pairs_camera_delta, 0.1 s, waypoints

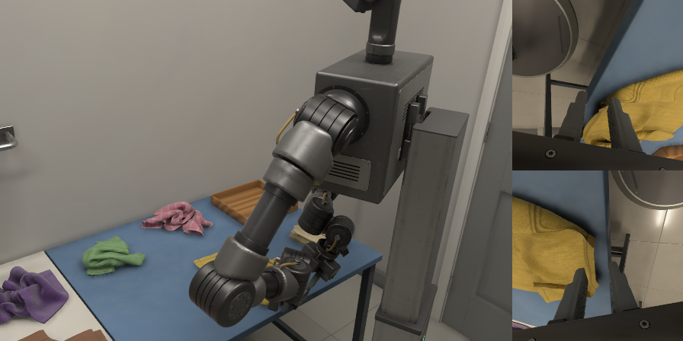R 134 333 1454, -46 80 39, 68 60 -43, 26. L 65 365 1375, -14 65 75, -73 -57 37, 26. Base. Camera 1755, 4 -91 -41

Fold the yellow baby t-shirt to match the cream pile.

R: position x=+0 y=+0 z=+0 rotation rx=+0.1 ry=+0.1 rz=-0.4 | L: position x=+0 y=+0 z=+0 rotation rx=-0.3 ry=+0.3 rz=-0.6 | base forward=+0 left=+0 turn_left=+0.5
